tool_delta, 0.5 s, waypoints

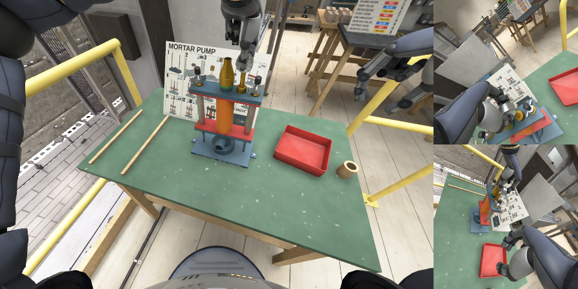R 292 175 250, 0 100 -1, -56 1 83, 31, tips 15 24 124, 24 70 126, 7 70 125, -10 41 66, -21 39 59. L 65 167 388, 0 100 0, -30 0 -95, 12, tips 15 -32 124, 23 -60 125, 6 -59 125, -10 -43 56, -22 -42 51. Base. Camera 1263, 0 77 64, 100 0 0

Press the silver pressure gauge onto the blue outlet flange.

R500500500500500500501t500500500r500500500l500500500 L500500513500500500488t501473489i498514495m499512494r500501500l500500500 B500500500
